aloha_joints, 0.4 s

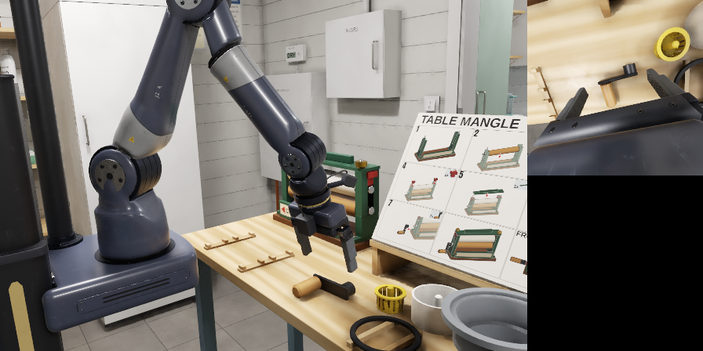R joints 48 35 108 27 29 104, 366 -261 81, 28 3 -96, 11 -99 0, 110. Torso joints 514. Base. Camera -180 -878 430, 53 82 -21, 83 -55 -5
[0.830, 0.615, 1.889, 0.467, 0.512, 1.810, 1.00, 0.514, 0.000, 0.000, 0.000]

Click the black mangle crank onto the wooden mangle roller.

[0.836, 0.636, 1.895, 0.495, 0.486, 1.789, 1.00, 0.514, 0.000, 0.000, 0.000]
